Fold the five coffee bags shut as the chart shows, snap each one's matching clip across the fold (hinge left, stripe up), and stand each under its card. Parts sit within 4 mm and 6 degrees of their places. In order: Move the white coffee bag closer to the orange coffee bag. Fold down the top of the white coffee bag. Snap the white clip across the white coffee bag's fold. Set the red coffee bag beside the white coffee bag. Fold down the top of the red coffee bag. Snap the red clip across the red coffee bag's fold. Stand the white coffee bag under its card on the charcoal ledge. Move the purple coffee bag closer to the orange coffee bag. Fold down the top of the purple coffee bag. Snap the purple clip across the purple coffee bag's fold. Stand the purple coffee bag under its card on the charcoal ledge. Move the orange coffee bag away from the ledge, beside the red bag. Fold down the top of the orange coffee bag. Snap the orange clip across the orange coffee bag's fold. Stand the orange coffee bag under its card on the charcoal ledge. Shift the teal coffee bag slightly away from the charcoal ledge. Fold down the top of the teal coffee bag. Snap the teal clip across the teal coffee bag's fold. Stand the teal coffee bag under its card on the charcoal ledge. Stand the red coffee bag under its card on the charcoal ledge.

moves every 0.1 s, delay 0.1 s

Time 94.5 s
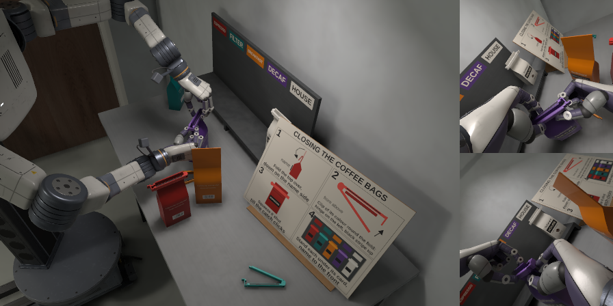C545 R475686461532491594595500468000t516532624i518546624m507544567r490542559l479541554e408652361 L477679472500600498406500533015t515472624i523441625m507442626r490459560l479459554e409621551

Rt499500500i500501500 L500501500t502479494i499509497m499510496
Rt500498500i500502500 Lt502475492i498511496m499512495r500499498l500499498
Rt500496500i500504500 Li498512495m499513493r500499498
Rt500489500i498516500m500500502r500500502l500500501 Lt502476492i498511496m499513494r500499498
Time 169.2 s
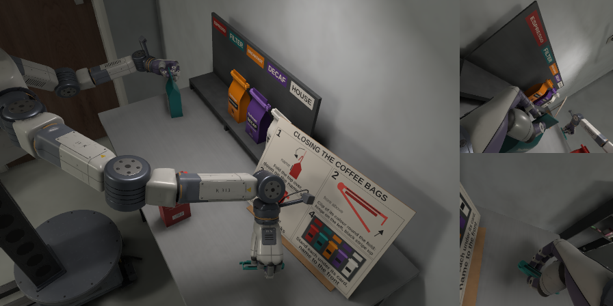C545 R527708356499600501504501400015t515528624i523558626m506558626r490541559l478540554e444645368 L446685539526491404403500474000t516470624i518455624m506457568r490459561l479460555e336699547

R481488556502484500500 L500507500t499495499i500503499m500499499l500500499
R479488557502483499500 Lt499494499i500504499r500499499
R478488556501483499500 L500503500500500500500m500500498l500500499
R478488556501483499500 Lr499499498
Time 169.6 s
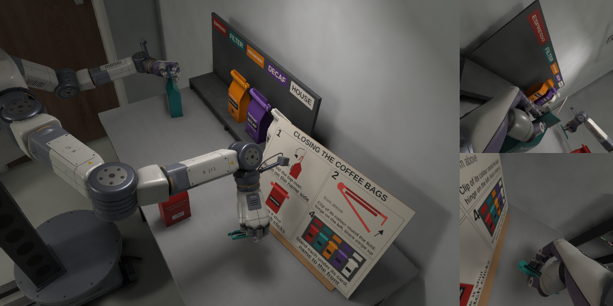C545 R519702378500600502527502404015t515528624i523558626m506558626r490541559l478540554e439643362 L446686539526491404403500474000t516469624i518455624m506456568r490459560l479460554e336699546

R478488556502484499500 Lm500500499l500500499
R477488557502484499500
R477488556502483499500
R477488556502483499500
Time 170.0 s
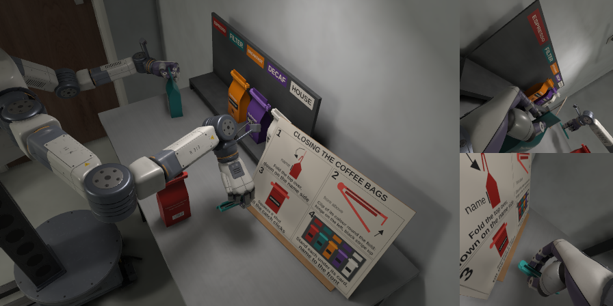C545 R510697402502600504548502412015t515528624i523558626m506558626r490541559l478540554e439643361 L446686539526491404403500474000t517469624i518454624m506456566r490458559l478460553e336700546

R477488555502483499500e509495512 Le501500500
R477488555502483499500
R477486555502483499500
R475488555502483499500
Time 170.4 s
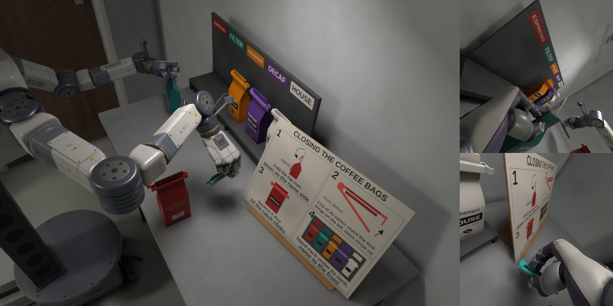C545 R500691425504600507569502427015t515528624i523558626m506558626r490541559l478540554e443642366 L446686539526491404403500474000t517469624i518454624m506456566r490458559l478460553e336699546

R476487555502484499500
R476487554502484499500
R476487553502484499500e514492529
R475488554502484500500e514490531
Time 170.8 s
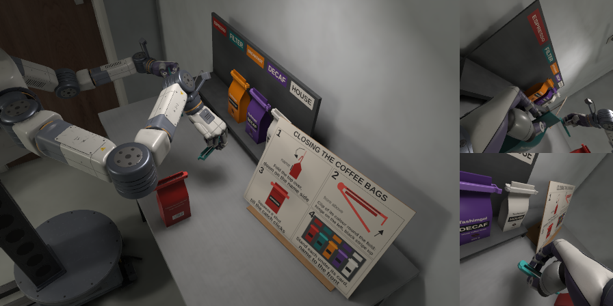C545 R490686448504599510584502446015t515528624i523558626m506558626r490541559l478540554e449641376 L446686539526491404403500474000t517469624i518454624m506456566r490458559l478460553e336700546

R475487554502484500500
R475487554501484499500
R475487554502484499500
R475487554502484500500t500507498i500496499m500496498r500501499e509491540
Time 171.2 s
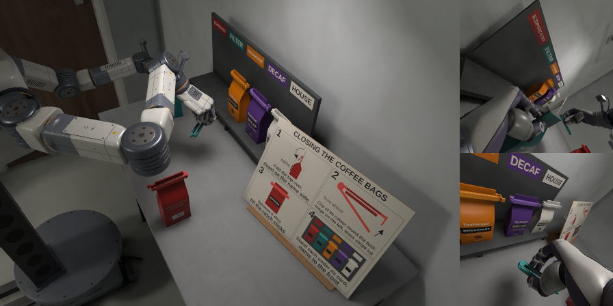C545 R479680470502599512594502466015t515528624i523558626m506558626r490541559l478540554e455637390 L446686539526491404403500474000t517469624i518454624m506456566r490458559l478460553e336700546

R475487553502485500500e507490540
R474486554502485499500e505490542
R474487554502485499500e503493543
R474487554502485500500e501493542
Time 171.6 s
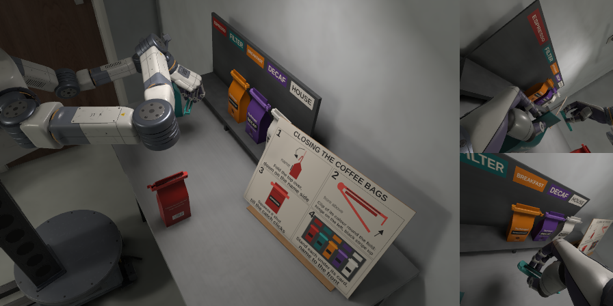C545 R468675493500599515599502488015t515528624i524558626m506558625r490542558l478540553e458633407 L446686539526491404403500474000t517469624i518454624m506456566r490458559l478460553e336700546

R474487553502485500500e498491542
R474487553502485500500e496492541
R474488552502486500500e494493540
R476489549502487500500e492494539
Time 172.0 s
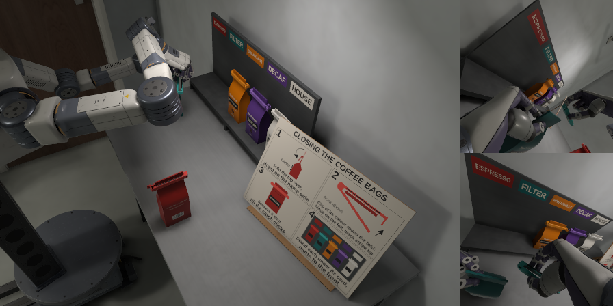C545 R457669516497599517599501510015t515528624i524558626m506558625r490542558l478540553e457630425 L446687539526491404403500474000t517469624i518454624m506456566r490458559l478460553e336700546

R478491544502489499500e491496536
R484499532502492499500e493499525
R490507520502495500500 Lt498495498
R496508509501497500500
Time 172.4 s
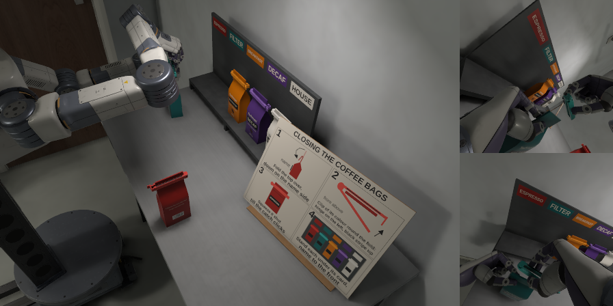C545 R448666534495598518597500526015t515528624i524558626m506558625r490542558l478540553e454628440 L446686539526491404403500474000t517469624i518454624m506456566r490458559l478460553e336700546

hold
R500501500501500500500
hold
hold
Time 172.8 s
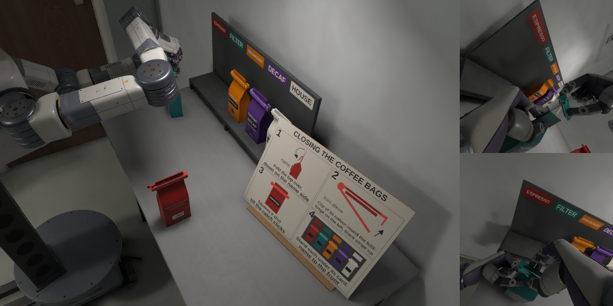C545 R447668536494598519596500528015t515528624i524558626m506558625r490542558l478540553e454629441 L446686539526491404403500474000t516469624i518454624m506456566r490458559l478460553e336700546

R499503501501499500500
R498506501501498500500
R499509501
R500510501
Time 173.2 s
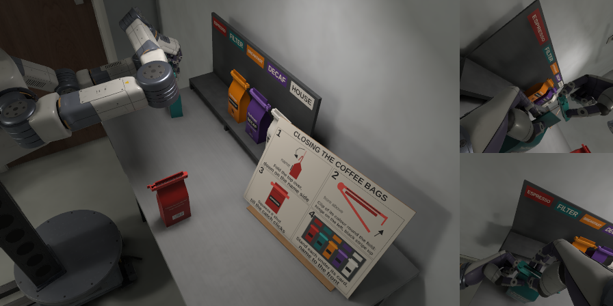C545 R446669536494598520596500529015t515528624i524558626m506558625r490542558l478540553e454630441 L446686539526491404403500474000t516469624i518454624m506456566r490458559l478460553e336700546

R500511500
R500510500t501508499m500497499
R500510500498500500500
R500510501496500499500
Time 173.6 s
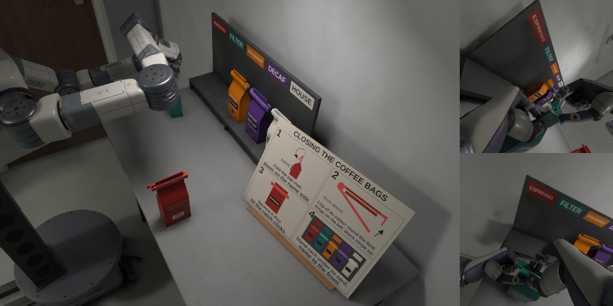C545 R446673537494598520595500530015t515528624i524558626m506558625r490542558l478540553e454632441 L446686539526491404403500474000t516469624i518454624m506456566r490458559l478460553e336700546

R500509502491500497500
R500507502486500496500
R500507501487500496500
R500508500491500497500
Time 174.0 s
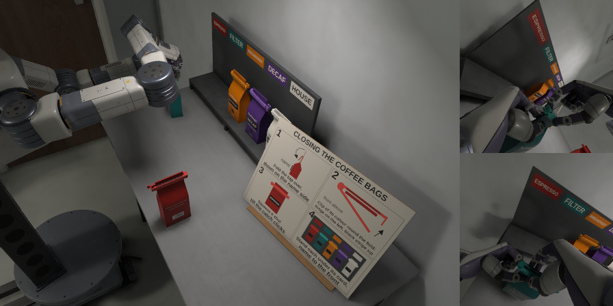C545 R446677536497600508595500530015t515528625i524558626m507558626r490542558l478540553e452632446 L446686539526491404403500474000t516469624i518454624m506456566r490458559l478460553e336700546

R501506499
hold
hold
hold
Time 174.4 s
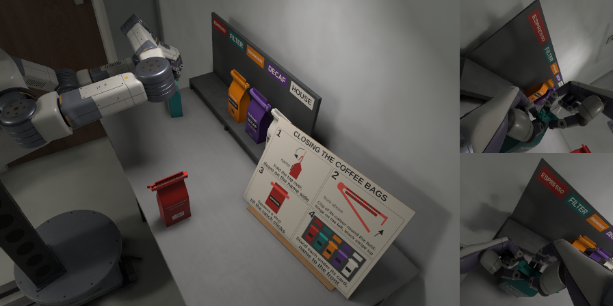C545 R447679536500600500595500530015t515528625i524558626m507558626r490542558l478540553e451632450 L446686539526491404403500474000t516469624i518454624m506456566r490458559l478460553e336700546

R500501500t503513497i499494498m499494497r500500501 Lt499497499i500502499
Rt503521493i498490496m499490495r499500500 Lt501500500i500501500
Rt504525491i497488495m499488494r500501499l500501499 Lt500502500i500498500
Rt503525491i497487495r500501498l500501498 Lt500504500i500496500
Rr500501498 Lt499511500i498483500m500500502r500500502l500500502
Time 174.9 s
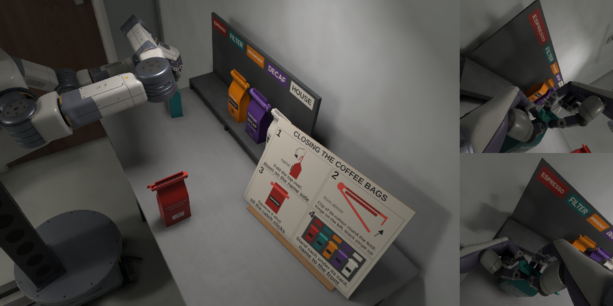C545 R446680536500600500595500530011t515530624i524557625m506557625r490542558l478541553e451632450 L446687539526491404403500474000t517470624i517453624m506456566r490458559l478460553e336700546

Lt499512500i498478501m500501505r500502503l500500503
Lt499506500i498479501m500501505r500502504l500500503
Lt499500500m500500505r500502503
Lt500498500m500500502r500500502l500500502
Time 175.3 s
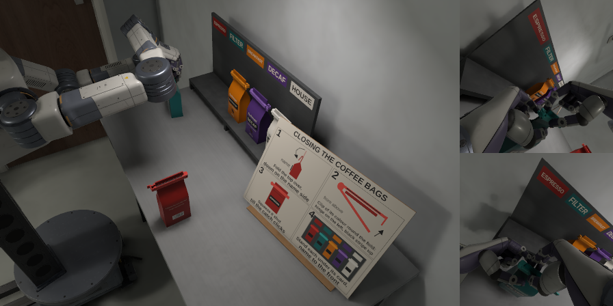C545 R447680536500600500595500530011t515531624i524557625m506557625r490543557l478541552e451632450 L446687539526491404403500474021t515481624i516432625m506457571r490460562l478460556e336700546

Lm500500502r500500502
Rt502518495i498491497m500492497 L499500502t500506500i500494500r500500502
Rt501506499i499497499m500497499 L495500510500499500500t500518500i500482500r500500502l501500501
Rt500499500i500501500m500501500 L490501521t500528500i500472500
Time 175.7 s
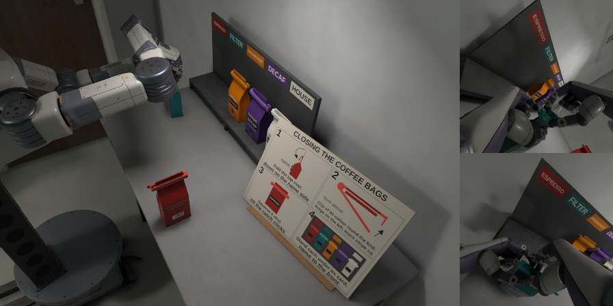C545 R447680536500600500595500530011t516531624i524557626m506557625r490543557l478541552e451632450 L446687540526491404403500474024t515480624i515426625m506457573r490460564l478460558e336700546

Rt500497500i500503500m499503500 L485500531503499500500t500525500i500474499e491492516
Rt500496500i500505500m500505500 L483496534507499499500t500516498l500501501e490488519
Rt500485499i500519499m500518499r500500503l500499502 L487490519517499496500e490488518
R500499500t500474499i500525500m500524500r500498506l501498506 L491483500528500493500t500502499
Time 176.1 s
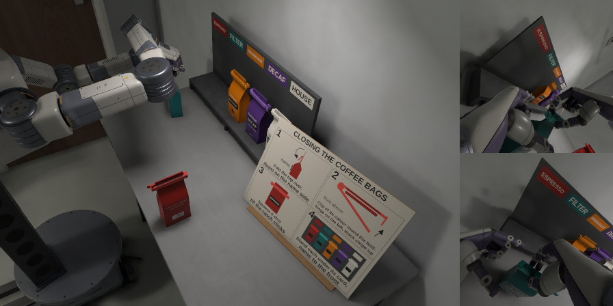C545 R447680536500600500595500530018t515527625i524560626m506560625r490543557l478541552e451632450 L441687551527495404404502473069t515510624i515396624m506457574r490460566l478460559e333697552

R500489499t500468499i500532500m500535500r500499504 L494480489533501491500l501500500
R501478497500499500500t500475499i500531499m500529501r500497504l500499503 L494480488534501490500
R504474489502497501500t500484498m500522499r500498503l500500502e505487482 L494482487533501490500
R507476478505494503500t500493499m500510499r500499503e511491466 L493484487532502490500
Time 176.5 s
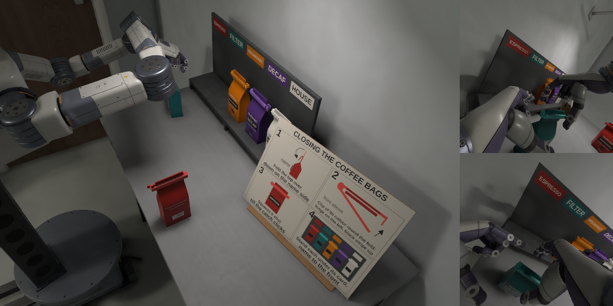C545 R447675536500600500595500530087t515494624i524597626m506596626r490541562l479539557e451630449 L438681549529534410405525479070t515512623i515396624m506457574r490460566l479461559e328693558

R513482463508490505500r500500502l501500502e518501441 L493487485533503489500
R517488451511487506500m500501500e518509423 L492490484533503489500
R520491444512485507500r500500501 L491494483533504489500
R519491443512485508500 L491496484532505489500
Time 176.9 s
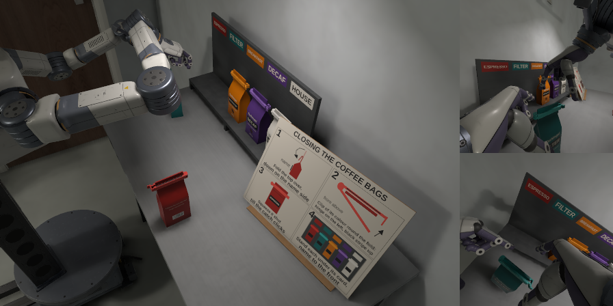C545 R451667522493599511590501543096t515487623i524604625m506606625r490540565l479539559e457629427 L435677544534567434411545499070t515512623i515396624m506457574r490460566l479461559e324689563

R519492444512484509500 L491500484531506488500
R519492445511484509500 L491503484531506488500
R520492445511485510500 L492507485531507488500
R520492445511485510500 L493510486532508488500
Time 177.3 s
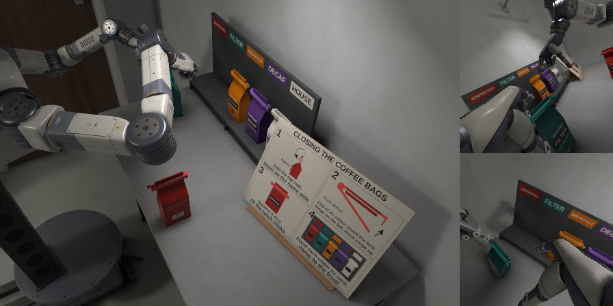C545 R458664499478595524578502562096t515487623i524604625m506606625r490540566l479539559e455637391 L432677539544584466420553529070t515512623i515396624m506457574r490460566l479461559e320687566

R520492447510485510500 L494514486531509488500
R519492451509486509500 L496515487530510488500
R515494461507489508500 L496516488529510487500
R511496470505491506500 L496517489529511486500
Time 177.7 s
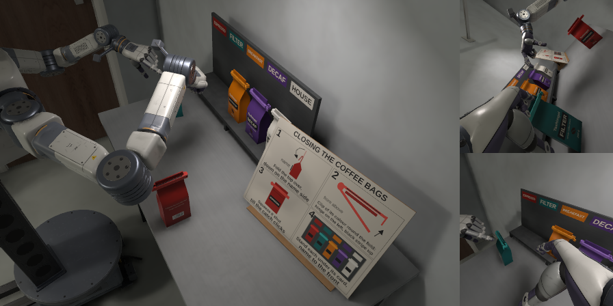C545 R465660477460586531563501577096t515487623i524604625m506606625r490540566l479539559e444641368 L430682534557582499435545561070t515512623i515396624m506457574r490460566l479461559e316688566

R506498484503495504500 L496519490529512486500
L497519491529513486500
L497519491528513486500
L497519492527512486500
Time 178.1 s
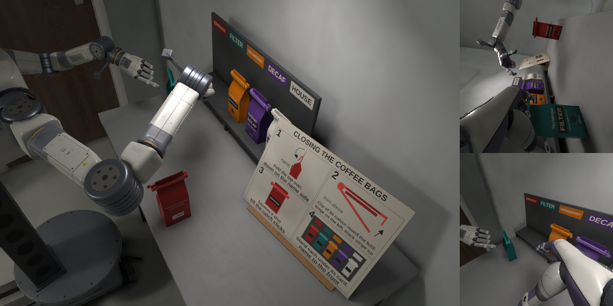C545 R468658469452582532557500582096t515487623i524604625m506606625r490540566l479539559e441641363 L429688530574565519456525586070t515512623i515396624m506457574r490460566l479461559e312690566

L498515493522510488500
L499511495516507491500
L499506498508504495500
R500500500
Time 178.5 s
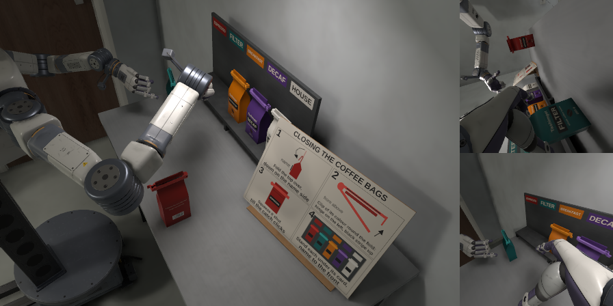C545 R468658469452582532557501582096t515487623i524604625m506606625r490540566l479539559e441641363 L428694528587543525471502596070t515512623i515396624m506457574r490460566l479461559e307691566

hold
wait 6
Li501498499m500500501
Li503498499m499498514
Li506498499m498484536
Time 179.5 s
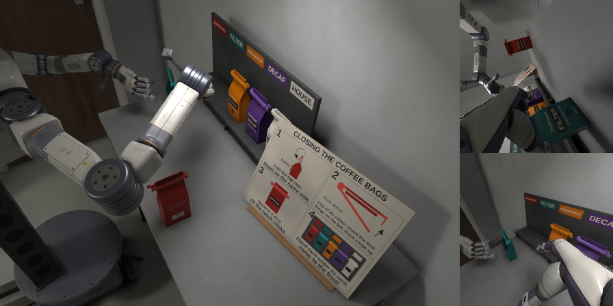C545 R468658469452582532557501582096t515487623i524604625m506606625r490540566l479539559e441641363 L428695528588541525472500596070t515512623i515397624m506457574r490460566l479461559e307691566

Li507496499m499453547
Lm501442535
Li503496499m502460514
Lm501479501
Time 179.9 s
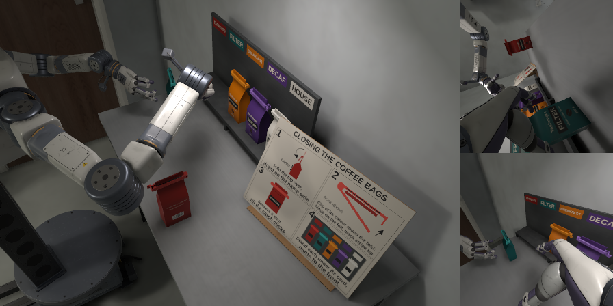C545 R468658469452582532557501582096t515487623i524604625m506606625r490540566l479539559e441641363 L428695528588541525472500596090t515512623i522397625m505416624r490460566l479461559e307691566

Lm500491499
hold
hold
hold
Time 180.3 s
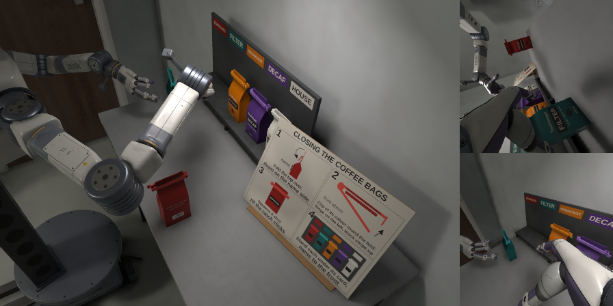C545 R468658469452582532557501582096t515487623i524604625m506606625r490540566l479539559e441641363 L428695528588541525472500596096t515512623i524394624m506394625r490460566l479461559e307691566

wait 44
L511505502501500500500
L521510505501501499500
L528513506
L528514507
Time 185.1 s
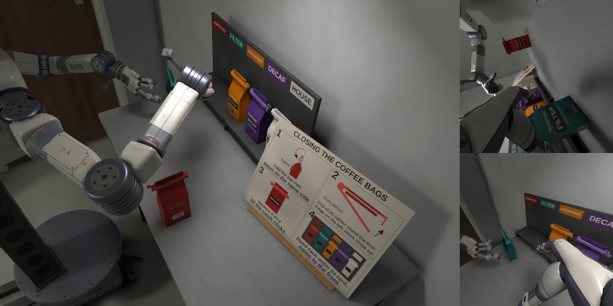C545 R468658469452582532557501582096t515487623i524604625m506606625r490540566l479539559e441641363 L432696529588541525473500596096t515512623i524394624m506394625r490460566l479461559e310691566

L526512507
L521510506
L513506504
hold
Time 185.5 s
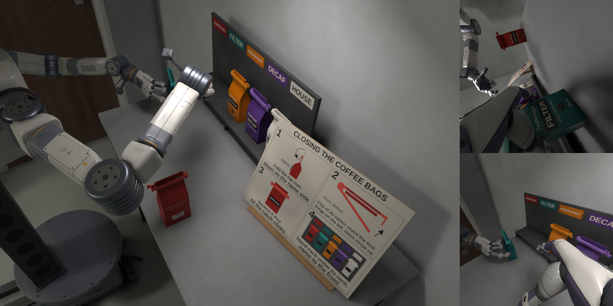C545 R468658469452582532557501582096t515487623i524604625m506606625r490540566l479539559e441641363 L443702531588540525473500596096t515512623i524394624m506394625r490460566l479461559e318691564

hold
hold
hold
hold
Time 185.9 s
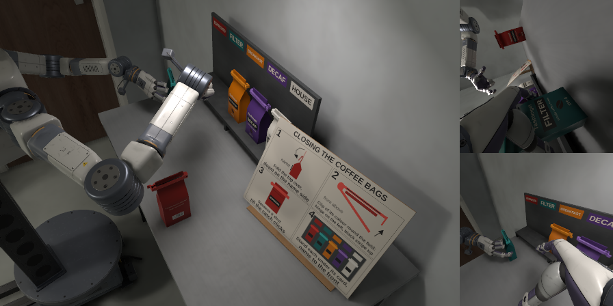C545 R468658469452582532557501582096t515487623i524604625m506606625r490540566l479539559e441641363 L444702532588540525473500596096t515512623i524394624m506394625r490460566l479461559e319691564

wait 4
Lt500490502i500505501m500506500
Lt500489502
Li500506500m500506500
Lt500495500i500505500m500506500
Lt500501500i500505500m500506500
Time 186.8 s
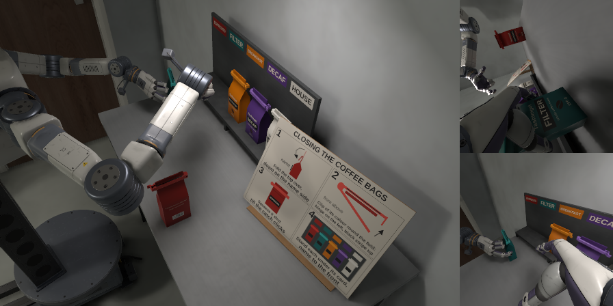C545 R468658469452582532557501582096t515487623i524604625m506606625r490540566l479539559e441641363 L444702532588540525473500596087t515502625i524400625m506400625r490460566l479461559e319691564

Li500506500m500506500
Li500505500m500506500
Li501500500m500506500
Lt500498500i500501500m500501500
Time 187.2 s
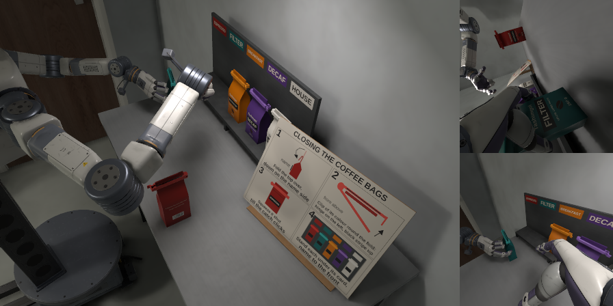C545 R468658469452582532557501582096t515487623i524604625m506606625r490540566l479539559e441641363 L444702532588540525473500596082t515504624i524407625m506406625r490460566l479461559e319691564

Lt500488501i500506500m500503500r500499499l500500499
Lt500479502i499511501m500508500r500500497l500500497
Lt501475501i499512501m500512500
Lt501478501i499512501r500500497
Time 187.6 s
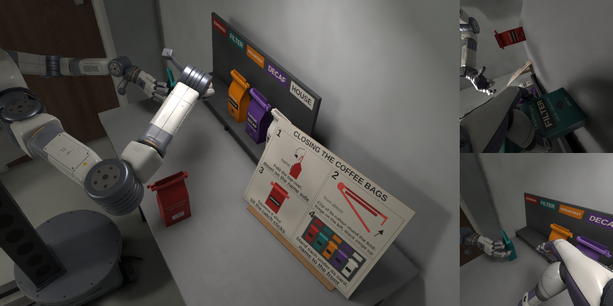C545 R468658469452582532557501582096t515487623i524604625m506606625r490540566l479539559e441641363 L444702532588540525473500596077t515500625i524408625m506408625r490460565l479460558e319691564

Lt501479500i499514500m500513499r500500497l501499498
Ll501499498
Lt500480499r500500497l501499498
Lr500499497l500500498
hold
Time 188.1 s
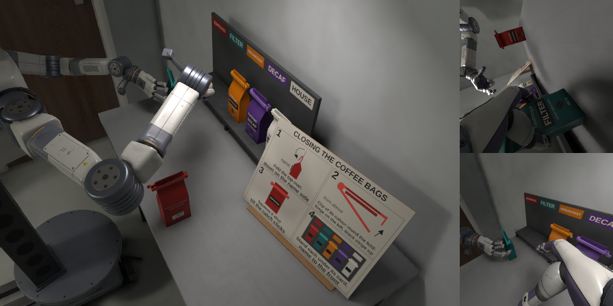C545 R468658469452582532557501582096t515487623i524604625m506606625r490540566l479539559e441641363 L444702532588540525473500596067t515495625i524413626m506413625r490460560l479459554e319691564

Lt501479498i499512499m500511498r500499498l500500498
hold
Lt501479498i500513499m500512498r500499498l500499498
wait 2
Li499511500m500510499r499498499
L500498500
L500488500
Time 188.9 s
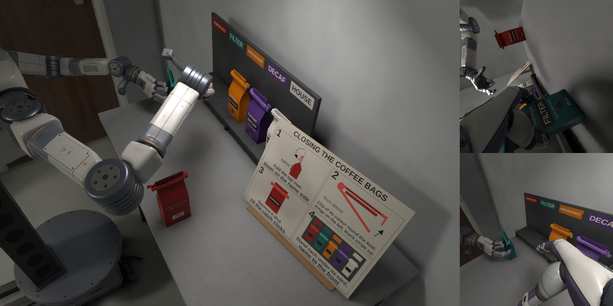C545 R468658469452582532557501582096t515487623i524604625m506606625r490540566l479539559e441641363 L444702532588540525473500596062t515493625i524416625m506416625r490457556l478458551e319691564

L502477500
L511470500500499500500
L522471500500497500500
L538475500500494500500
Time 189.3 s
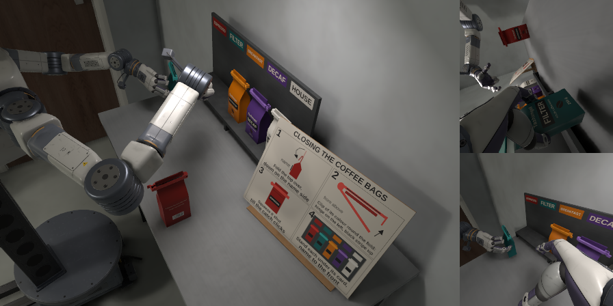C545 R468658469452582532557501582096t515487623i524604625m506606625r490540566l479539559e441641363 L447693532588541525472500596062t516493625i524416626m506416625r489457556l478458551e322688565

L551479500500492500500
L557482500501491500500
L557484500501490499500
L554486500500490499500
